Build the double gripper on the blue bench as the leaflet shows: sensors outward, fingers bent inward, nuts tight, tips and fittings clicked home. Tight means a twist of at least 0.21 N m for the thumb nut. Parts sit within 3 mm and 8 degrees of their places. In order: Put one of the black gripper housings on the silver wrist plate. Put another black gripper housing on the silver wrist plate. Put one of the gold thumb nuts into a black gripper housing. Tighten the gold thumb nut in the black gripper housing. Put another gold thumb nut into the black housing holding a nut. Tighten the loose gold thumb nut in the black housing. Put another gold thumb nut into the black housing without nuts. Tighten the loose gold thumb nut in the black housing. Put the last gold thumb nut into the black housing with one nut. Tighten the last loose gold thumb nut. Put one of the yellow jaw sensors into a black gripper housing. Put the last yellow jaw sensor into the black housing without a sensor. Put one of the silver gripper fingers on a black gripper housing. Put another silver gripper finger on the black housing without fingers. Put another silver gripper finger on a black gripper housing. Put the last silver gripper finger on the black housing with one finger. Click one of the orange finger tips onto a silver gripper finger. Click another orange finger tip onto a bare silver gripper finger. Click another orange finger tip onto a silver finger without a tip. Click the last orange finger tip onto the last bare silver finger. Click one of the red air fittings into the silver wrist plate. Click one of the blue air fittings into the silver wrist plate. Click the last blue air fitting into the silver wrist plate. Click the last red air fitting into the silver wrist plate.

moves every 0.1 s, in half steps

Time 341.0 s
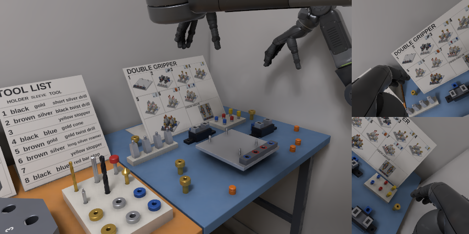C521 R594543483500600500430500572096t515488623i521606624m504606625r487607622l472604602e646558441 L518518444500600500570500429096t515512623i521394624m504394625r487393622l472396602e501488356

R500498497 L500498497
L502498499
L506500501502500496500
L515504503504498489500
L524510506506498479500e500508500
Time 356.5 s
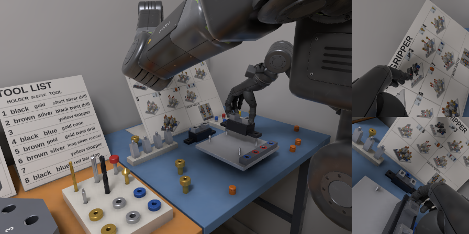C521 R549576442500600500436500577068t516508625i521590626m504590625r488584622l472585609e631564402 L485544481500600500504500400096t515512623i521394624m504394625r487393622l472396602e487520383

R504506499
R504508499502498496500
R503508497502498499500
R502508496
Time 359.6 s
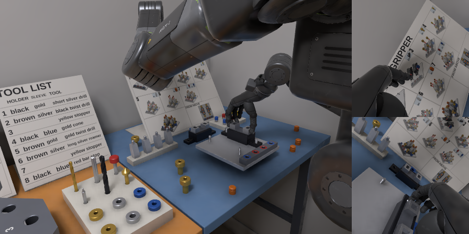C521 R550584442501600501435500576071t516506625i521592625m504592626r488584622l472585609e634565400 L485544481500600500504500400096t515512623i521394624m504394625r487393622l472396602e487520383

Rt500499500i500501500m500501500r500503500
Rt500499500i500502500m500502500r500503500
Rt500495500i500505500m500505500r500506500l501503500
Rt500490499i500508500m500507500r500509500l500507498
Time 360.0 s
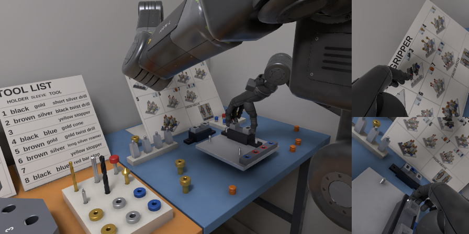C521 R550584442502600501435500576076t516503625i521595626m504595626r487588622l472589609e634565400 L485544481500600500504500400096t515512623i521394624m504394625r487393622l472396602e487520383

Rt500494500i500505500m500504500
Ri499500500m500500499l500505498
Rt499501500i500496500m500497500
Ri500496500m500497500
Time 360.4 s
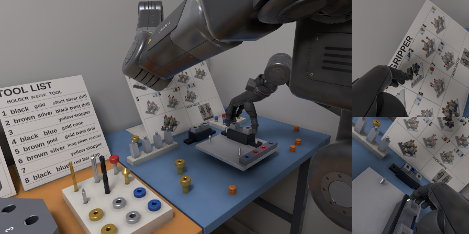C521 R550584442502600501435500576084t515498624i521597626m504597625r487595622l473596607e634565400 L485544481500600500504500400096t515512623i521394624m504394625r487393622l472396602e487520383

Rt500501500i500497500
Rt500501500
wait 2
R500480497t500499500i500501500m500501500r500502500l500501500
R497464500
R485452513i500501500
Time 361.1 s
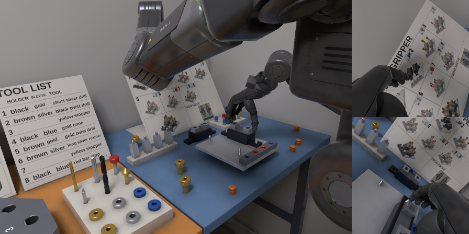C521 R550581442501600501435500576083t515498624i521596626m504596625r487597622l473596607e633565401 L485544481500600500504500400096t515512623i521394624m504394625r487393622l472396602e487520383

R469458528t500499500e456484541
R441472554e445470569
R419490572e441456585
R407506585498502501500e441440595
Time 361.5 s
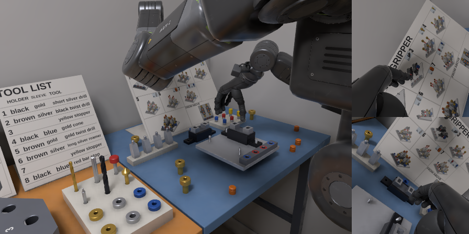C521 R540576451502600501435501576084t515497624i521596626m504596625r487597622l473596607e624560412 L485544481500600500504500400096t515512623i521394624m504394625r487393622l472396602e487520383

R404518588e436440579
R410532585500502503500e429450549
R415542576e423464523
R438546554e440476509
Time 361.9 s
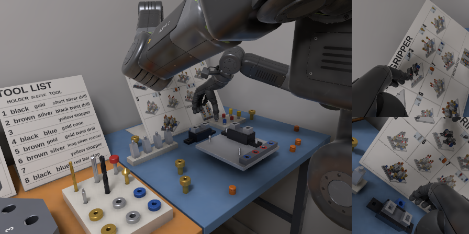C521 R522581468502600499436502577084t515497624i521596626m504596625r487597622l473596607e610549424 L485544481500600500504500400096t515512623i521394624m504394625r487393622l472396602e487520383

R461548535
R484540516
R495528504
R502514499
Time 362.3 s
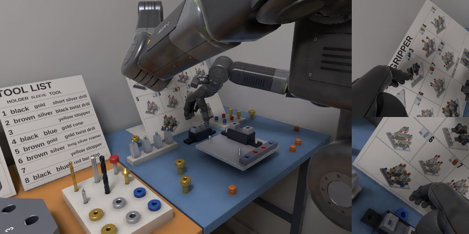C521 R516589473501600500436501577084t515497624i521596626m504596625r487597622l473596607e604548423 L484544481500600500504500400096t515512623i521394624m504394625r487393622l472396602e487521383

R503506497501502502500
hold
R502498499
hold
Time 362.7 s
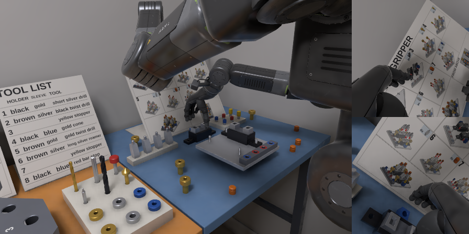C521 R516590473500600500436500577084t515497624i521596626m504596625r487597622l473596607e604548423 L484544481500600500504500400096t515512623i521394624m504394625r487393622l472396602e487521383

R503504500
R503518500
R503530500
R502538499
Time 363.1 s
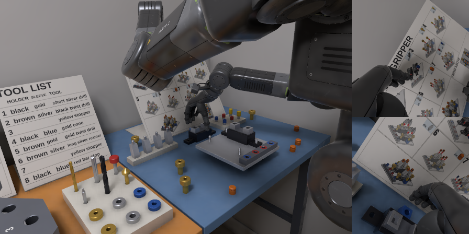C521 R516594473501600500436500577084t515497624i521596626m504596625r487597622l473596607e604549422 L485544481500600500504500400096t515512623i521394624m504394625r487393622l472396602e487521383

R502536499
R502528499
R502514499
R502506499
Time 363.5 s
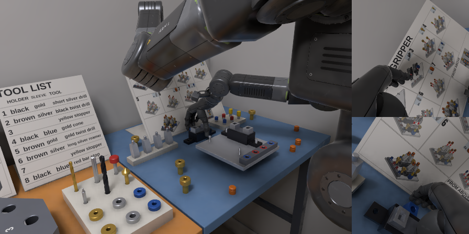C521 R516600473501600500436500577084t515497624i521596626m504596625r487597622l473596607e604550421 L485544481500600500504500400096t515512623i521394624m504394625r487393622l472396602e487521383

hold
hold
Rt500506500i500495500m500495500r500495500l500495502
Rt500511500i500490500m500489500r500489500l500489502
Rt500512500i500489500m500488500r500488500l500488502
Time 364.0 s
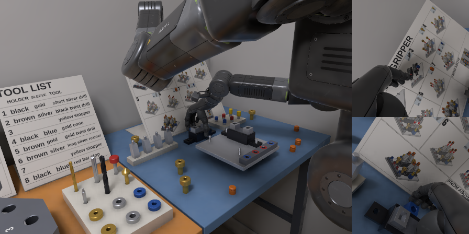C521 R516600473501600500436500577078t515501625i521593626m504593625r487594622l473592608e604550421 L485544481500600500504500400096t515512623i521394624m504394625r487393622l472396602e487521383

Rt500511500i500489500m500488500r500488500l500495500
Rt500507500i500498500m500499500r500497500l500501500
Rt501525498i500490500m500495499
Rt503542492i500481498m500490498
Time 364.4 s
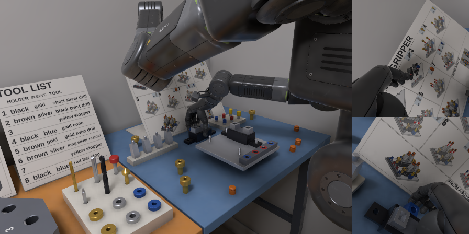C521 R516600473501600500436500577066t515507624i521587626m504587626r487583622l473585609e604550421 L485544481500600500504500400096t515512623i521394624m504394625r487393622l472396602e487521383

Rt503546489i499477497m500487497
Rt503546488i499473496m500484497r500499500l500499500
Rm500483497r500497500l500497500
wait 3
R502482499
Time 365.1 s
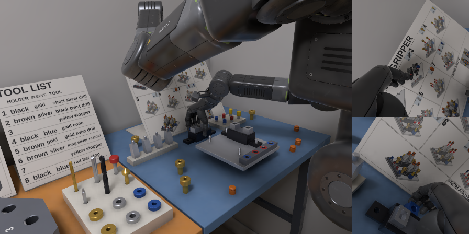C521 R516600473501600500436500577064t515509625i521588625m504588625r487581622l473583609e604550421 L485544481500600500504500400096t515512623i521394624m504394625r487393622l472396602e487521383

R502466499501498502500t503543488
R502438493501494502500
R506418482500484500500t503542489i500474497
R514406457500460500500
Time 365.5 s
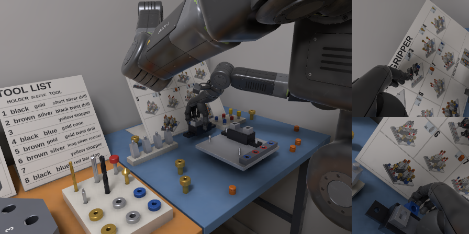C521 R517591472500600500433500574064t515510625i521588625m504588625r487581622l473583609e606549423 L484544481500600500504500400096t515512623i521394624m504394625r487393622l472396602e487521383

R524410436500438500500t502540490m501484498e558488532
R530430418500422500500i500475497e565488532
R532450413500416500500t502539491e557486528
R531470409499414498500e548486523
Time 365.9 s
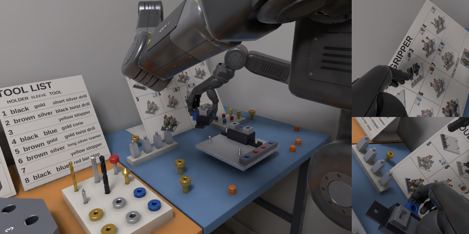C521 R522577458500600501407499536064t515509625i522588625m504588626r487581622l473583609e617547428 L485544481500600500504500400096t515512623i521394624m504394625r487393622l472396602e486521383

R530478410499414498500
R530486410499414498500
R530494410499414498500
R528500412498416501500
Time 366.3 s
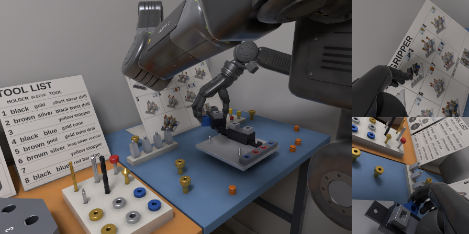C521 R527575441500600502402500480064t515509625i522588625m505588626r487581622l473583609e624545431 L485544481500600500504500400096t515512623i521394624m504394625r487393622l472396602e487520383

R528508417497422500500
R522514432497436500500
R516518450499452498500
R508520472500474500500
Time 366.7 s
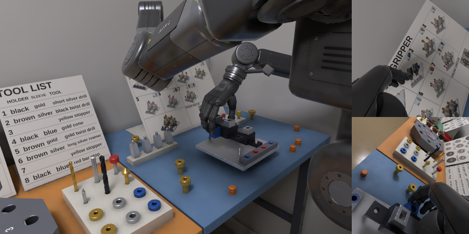C521 R532578428500600501420500440064t515509625i522588625m505588626r487581622l473583609e624544432 L485544481500600500504500400096t515512623i521394624m504394625r487393622l472396602e487520383

R504518486
R503512497
R502502499
hold
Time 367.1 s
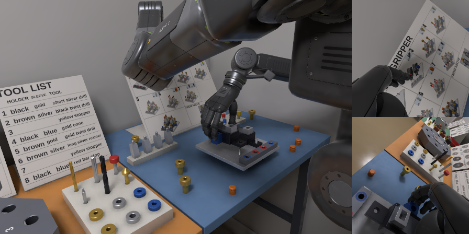C521 R532581427499600501423500436064t515509625i522588625m505588626r487581622l473583609e624545431 L485544481500600500504500400096t515512623i521394624m504394625r487393622l472396602e487520383

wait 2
R502500499
R502504499
R502508499503500500500
R502508499t504539491i499475497
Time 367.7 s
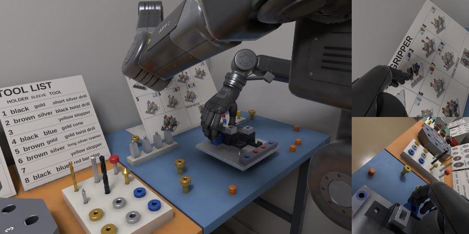C521 R532583427499600501423500436064t515509625i522588625m505588626r487581622l473583609e624546430 L485544481500600500504500400096t515512623i521394624m504394625r487393622l472396602e487520383

R502508499
R502506499
R502506499
R500508497
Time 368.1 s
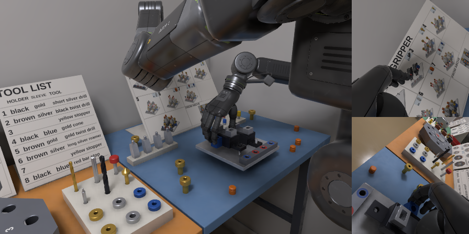C521 R532585427499600502423501436064t516509625i521588625m504588626r487581622l473583609e624546430 L485544481500600500504500400096t515512623i521394624m504394625r487393622l472396602e487520383

R500508497
R500506497
R502506499
R502506499
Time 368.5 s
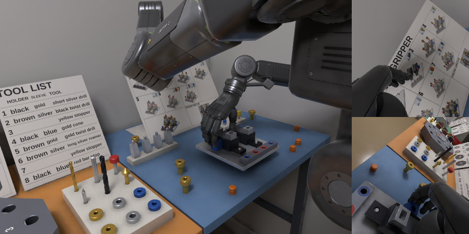C521 R532587427499600502423501436064t516509625i521588625m504588626r487581622l473583609e624547429 L485544481500600500504500400096t515512623i521394624m504394625r487393622l472396602e487520383

R500506497
R500506497
R502506499
R502502499
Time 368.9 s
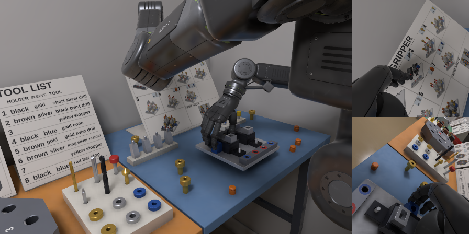C521 R532589427499600502423501436064t516509625i521588625m504588626r487581622l473583609e624548429 L485544481500600500504500400096t515512623i521394624m504394625r487393622l472396602e487520383

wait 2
R502500499t501526496i499484499m500490499
Rt500506500i500496500m500498500
Rt500499500i500501500m500501500r500501500l500501500
R502500499t500499500i500501500m500501500r500502500l500502500
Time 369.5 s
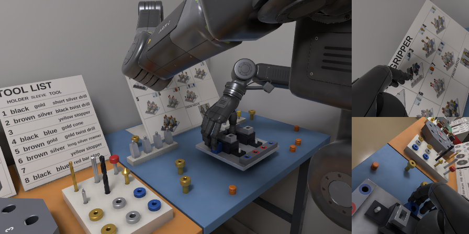C521 R532589427499600502423501436068t516507625i521589625m504590626r487581622l473583609e624548429 L485544481500600500504500400096t515512623i521394624m504394625r487393622l472396602e487520383

Rt500499500i500502500m500502500r500503500l500503500
Rt500499500i500502500m500502500r500503500
Rt500493499i500507500m500506500r500509500l501505500
Rt500492500i500507500m500507500r500510500l500506499
Rt500495500i500503500m500504500
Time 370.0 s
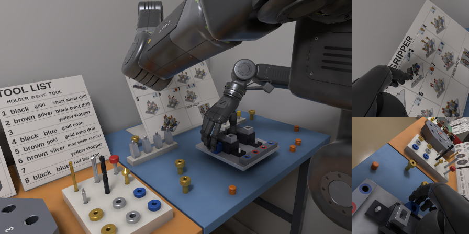C521 R532590427499600502423501436080t516501624i521596625m504596626r487591622l473590609e624548429 L485544481500600500504500400096t515512623i521394624m504394625r487393622l472396602e487520383

R500498497i500499500m500499500l499505498
Rt499501500i500497500m500497500
Ri500497500m500497500
Rt500501500l501500500
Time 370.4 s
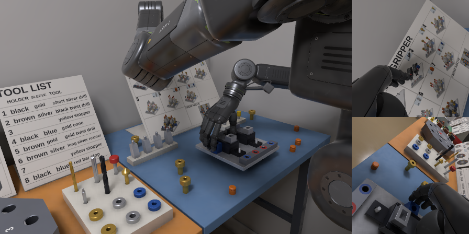C521 R532590427499600502423501436080t515500624i521594625m504594626r487594622l472595607e624548429 L485544481500600500504500400096t515512623i521394624m504394625r487393622l472396602e487520383

Rt500501500l501499501
hold
Rl499500500
Rl500501500
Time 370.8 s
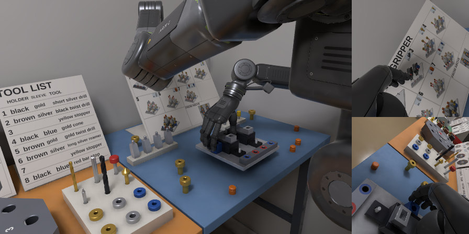C521 R532590427499600502423501436078t515500624i521593625m504594626r487594622l473592608e624548429 L485544481500600500504500400096t515512623i521394624m504394625r487393622l472396602e487520383

hold
hold
R502488499
R502476499
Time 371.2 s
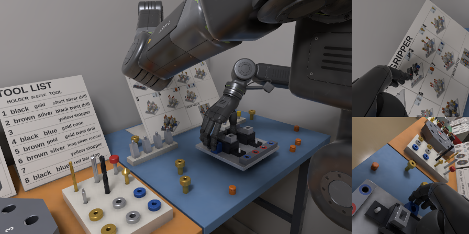C521 R532588427499600502423501436078t515500624i521593625m504594626r487594622l473594607e624548429 L485544481500600500504500400096t515512623i521394624m504394625r487393622l472396602e487520383

R500458500
R500448500
R502450499
R502464499
